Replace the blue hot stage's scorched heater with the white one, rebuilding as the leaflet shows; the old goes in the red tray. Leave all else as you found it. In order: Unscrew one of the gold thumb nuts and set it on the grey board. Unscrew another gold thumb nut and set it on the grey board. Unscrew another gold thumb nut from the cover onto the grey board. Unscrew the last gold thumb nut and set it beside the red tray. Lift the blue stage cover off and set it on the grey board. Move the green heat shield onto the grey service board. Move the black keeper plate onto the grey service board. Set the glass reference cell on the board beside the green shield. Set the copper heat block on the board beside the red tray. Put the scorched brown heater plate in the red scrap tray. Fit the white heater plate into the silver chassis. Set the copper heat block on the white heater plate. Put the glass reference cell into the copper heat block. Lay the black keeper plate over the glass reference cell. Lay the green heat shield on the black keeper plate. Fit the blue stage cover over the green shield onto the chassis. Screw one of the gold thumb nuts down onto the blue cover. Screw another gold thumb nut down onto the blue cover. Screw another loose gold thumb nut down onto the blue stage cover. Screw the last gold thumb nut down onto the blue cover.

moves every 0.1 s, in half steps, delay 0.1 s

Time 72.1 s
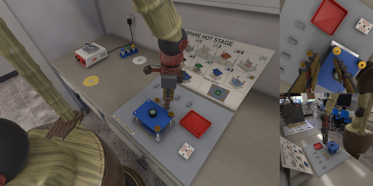C547 R522620342500600501468501405038e472467303

R509524463498610500500
R504534480498598500500
R501534492498576498500
R498524498498548498500
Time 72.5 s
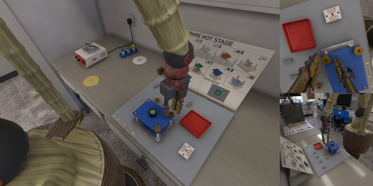C547 R524626335500600500411500454038e476469300

R496510500500520500500
hold
hold
hold
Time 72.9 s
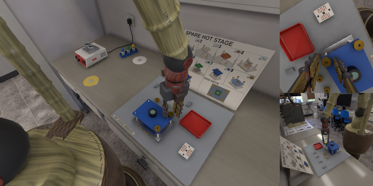C547 R524628335500600500405500468038e478471302

R498496498500500498477
Re515498509
R496496500500500500500
R498498500
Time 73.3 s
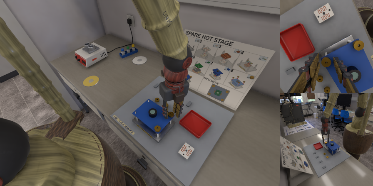C547 R524628335500600500405500468038e478471302

hold
hold
hold
hold
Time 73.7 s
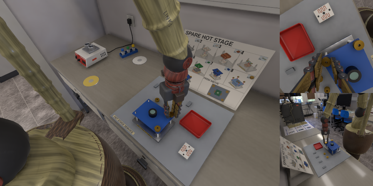C547 R524628335500600500405500468023e478471302

hold
hold
R498496498500474500500
R496496498500428500500
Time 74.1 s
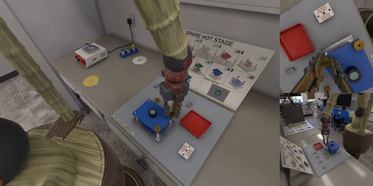C547 R524628335500600500406500466022e478471302

R496496498500396500500
R496496498500388500500
R496496498500386500500
R496496498500384500500
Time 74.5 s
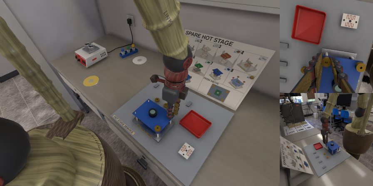C547 R524628335500600500455500411022e478470302

R496496498500384500500
R496496498500386500500
R496496496500386500500
R496496496500384500500
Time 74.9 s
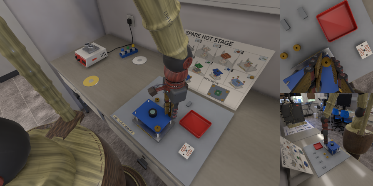C547 R524628335500600500539500408022e478470302

R496496496500384500500
R498496496498386500500
R498496496498386500500
R498496496498386500500
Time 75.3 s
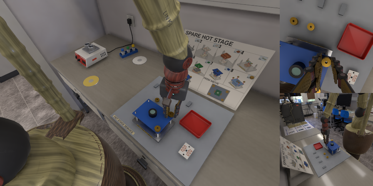C547 R524628335500600501595500470022e478470302

R498496496498384500500
R498496496498384500500
R498496496498386500500
R498496498500386500500
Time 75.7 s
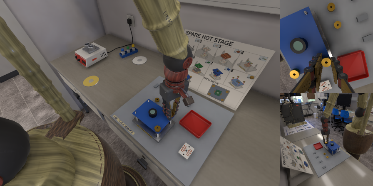C547 R524628335500600500585500553022e478471302

R498496498500384500500
R498496498500384498500
R498496498500386498500
R498496498500386498500
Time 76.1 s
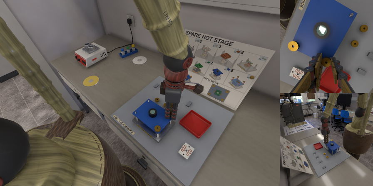C547 R524628335500600500515500599022e478471302

R498496498500410498500
R500496498500456498500
hold
hold
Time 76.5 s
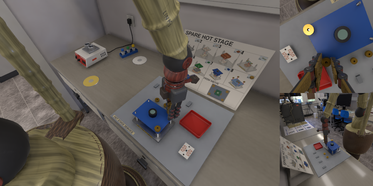C547 R524628335500600500464500593022e478470302

R498496500500502500510
R498496500500508500509
R498496500500524500500
R498496498500544498500
R498496498500576498500
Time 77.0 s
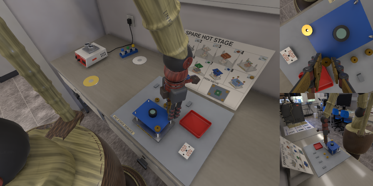C547 R524628335500600500472500596028e478471302

R498496498500604500500
R498496500500616500500
R498498500500618500500e509502507
R498498498500620500500
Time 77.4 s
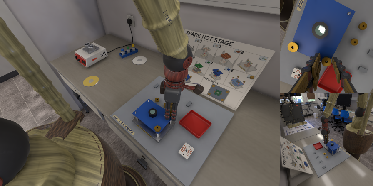C547 R524628335500600500540500592031e478470302

R498496498500620500500
R498496498500618500500
R498496498500618500500
R498496498500618500500
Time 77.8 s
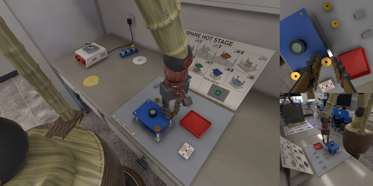C547 R524628335500600500597500526031e478470302

R498496498500618500500
R498496498500618498500
R496498498500620498500
R496498498500620500500
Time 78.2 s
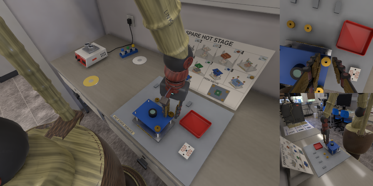C547 R524628335500600500581500441031e478470302

R496496498500618500500
R498496500500618500500
R498496500500618500500
R496496498500618500500
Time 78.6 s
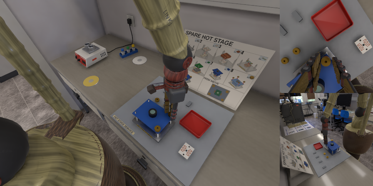C547 R524628335500600500505500400031e478470302

R496496498500618498500
R496498500500620498500
R498498500502620500500
R498496500502618500500
